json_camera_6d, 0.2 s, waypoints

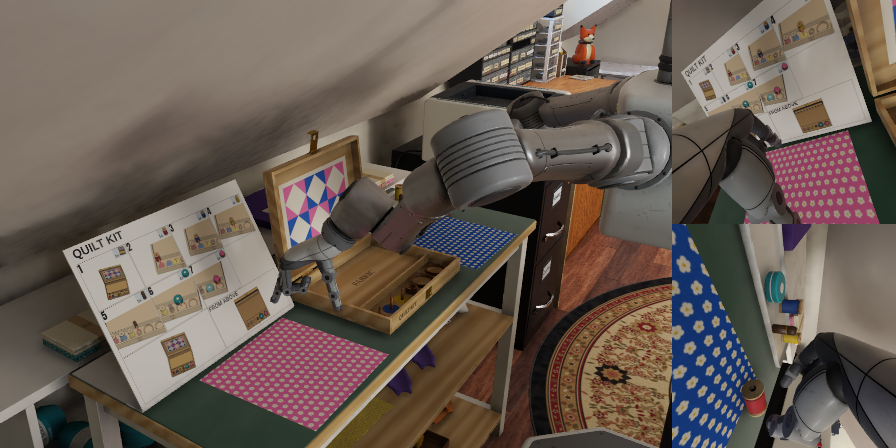R 291 -67 1860, 60 31 74, -68 -29 68, 24, tips 14 23 134, 16 78 135, 7 47 80, -11 43 71. L -56 141 1230, 0 92 40, 99 6 -14, 73, tips 9 10 133, 17 -111 135, 7 -47 81, -11 -43 72. Base. Camera 738, 0 -92 -40
{"right": {"position": [0.291, -0.067, 1.860], "rotation": [-0.426, 0.904, -0.038, -0.677, -0.291, 0.676], "gripper": 0.024, "thumb": [0.014, 0.023, 0.134], "index": [0.016, 0.078, 0.135], "middle": [0.007, 0.047, 0.080], "ring": [-0.011, 0.043, 0.071]}, "left": {"position": [-0.056, 0.141, 1.230], "rotation": [0.158, -0.394, 0.905, 0.987, 0.064, -0.145], "gripper": 0.073, "thumb": [0.009, 0.010, 0.133], "index": [0.017, -0.111, 0.135], "middle": [0.007, -0.047, 0.081], "ring": [-0.011, -0.043, 0.072]}, "base": [0.000, 0.000, 0.000]}

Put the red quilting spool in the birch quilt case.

{"right": {"position": [0.292, -0.044, 1.869], "rotation": [-0.424, 0.905, -0.026, -0.676, -0.297, 0.674], "gripper": 0.023, "thumb": [0.014, 0.023, 0.134], "index": [0.016, 0.078, 0.135], "middle": [0.006, 0.047, 0.080], "ring": [-0.011, 0.043, 0.071]}, "left": {"position": [-0.056, 0.140, 1.230], "rotation": [0.158, -0.394, 0.905, 0.987, 0.064, -0.145], "gripper": 0.073, "thumb": [0.009, 0.010, 0.133], "index": [0.017, -0.113, 0.135], "middle": [0.006, -0.047, 0.081], "ring": [-0.011, -0.043, 0.072]}, "base": [0.000, 0.000, 0.000]}
